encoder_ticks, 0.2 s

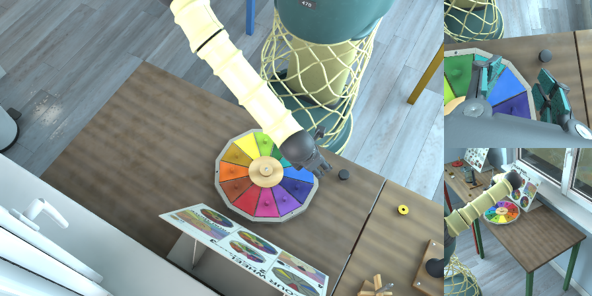R joints 108 1 58 91 -38 -57 86, 591 250 894, -41 18 -89, 41 91 0, 67. Torso joints 639. Camera 1171 336 1977, -39 -28 -88, -53 85 -4
3281,2059,2707,3082,1615,1395,3031,67,639

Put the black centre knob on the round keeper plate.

3277,2034,2718,3065,1584,1349,2967,67,639
